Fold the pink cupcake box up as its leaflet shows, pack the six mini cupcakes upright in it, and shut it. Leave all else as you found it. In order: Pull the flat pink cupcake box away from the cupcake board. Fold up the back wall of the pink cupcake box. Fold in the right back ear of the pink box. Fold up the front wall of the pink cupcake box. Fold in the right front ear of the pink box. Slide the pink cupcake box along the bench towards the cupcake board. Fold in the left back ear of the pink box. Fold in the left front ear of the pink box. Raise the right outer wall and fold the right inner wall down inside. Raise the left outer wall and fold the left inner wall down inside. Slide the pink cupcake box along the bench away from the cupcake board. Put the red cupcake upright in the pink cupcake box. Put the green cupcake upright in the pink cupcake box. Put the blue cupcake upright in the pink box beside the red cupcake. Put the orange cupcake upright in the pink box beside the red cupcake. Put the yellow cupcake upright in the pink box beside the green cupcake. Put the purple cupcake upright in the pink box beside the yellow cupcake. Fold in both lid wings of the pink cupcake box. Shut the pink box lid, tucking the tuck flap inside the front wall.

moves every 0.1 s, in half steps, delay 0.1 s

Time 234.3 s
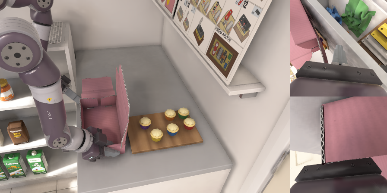C539 R480664380564570531479477595013e436555358 L437664443579553468485567573000e404567476

R499504497500500496500 L568498502498502499500
R498504499491500495500 L551492499490502497500
R499504502480500491500 L516484500481502496500
R497504505475498491500 L502480497477502496500
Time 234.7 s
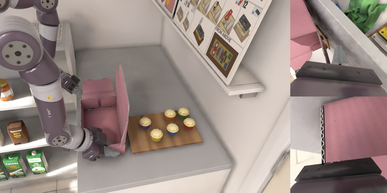C539 R480664380565571527479482596013e436554360 L447664444579550465486570570000e409566472

R497504505475500491500 L506480490474502497500
R497504505475500491500 L516480479471504498500
R498504503479500493500 L520478472473508499530
R499504502488500493500 L520472477478510502500
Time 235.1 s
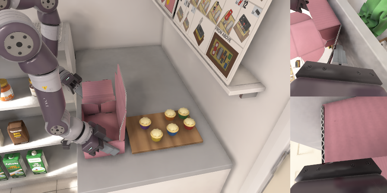C539 R480664382567573514478501598013e433554367 L449659441579541453489583555000e409567474

L519468483483512502540
L514466483489510503527
L513470477498508503511
L514476467510506506500
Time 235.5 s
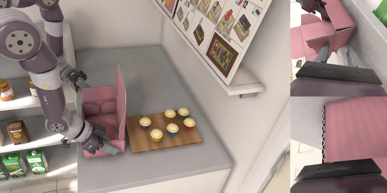C539 R480664382568573512478504598014e432554368 L452653437574537444491588546062e411563472

L518484460521504507500
L531490465526504508500
L548496476526504508500
R499502497502498497500 L568498490526504508500
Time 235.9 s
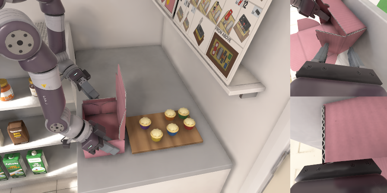C539 R480664382568572512479504598014e432554369 L458650431569549448488580559062e415553462

R500502496506498497500 L577500497522502506500
R500502496506498497500 L553500500514500503500
hold
hold
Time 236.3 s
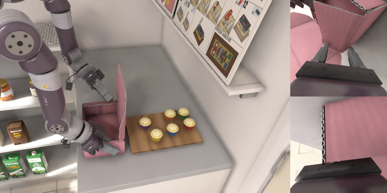C539 R480664382568572514479501598013e432554368 L471651430566558453487571569062e419549452

hold
L502502497513498498500
L506504494523498497497
L508506493527496497500
